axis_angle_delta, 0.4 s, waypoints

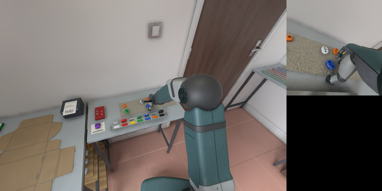R 603 213 20, 0 21 -98, 100 6 1, 28, tips 16 17 107, 16 77 107, 7 44 74. Base. Head 7 44. Camera 22 183 683, 71 9 -69, 12 -99 0

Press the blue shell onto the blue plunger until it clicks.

position: 0.4 -0.4 0.1; rotation: -0.57 -0.24 0.78 46.3; gripper: 2.8; thumb: 0.0 0.0 0.0; index: 0.0 0.0 0.0; middle: 0.0 0.0 0.0
base: 0.0 0.0 0.0
